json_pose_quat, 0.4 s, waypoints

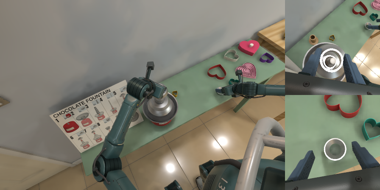R 457 -404 75, 57 -11 -82, -20 -98 -1, 80. L 530 -3 321, 31 -54 -79, -86 -50 1, 46. Base. Camera 183 171 918, 50 -13 -86, -44 -89 -13
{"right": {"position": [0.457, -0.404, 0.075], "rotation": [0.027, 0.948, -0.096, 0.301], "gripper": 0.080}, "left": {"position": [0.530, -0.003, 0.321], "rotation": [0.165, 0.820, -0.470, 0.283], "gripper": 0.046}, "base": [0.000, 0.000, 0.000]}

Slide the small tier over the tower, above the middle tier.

{"right": {"position": [0.457, -0.405, 0.075]}, "left": {"position": [0.530, -0.003, 0.311], "rotation": [0.165, 0.820, -0.469, 0.283], "gripper": 0.036}}
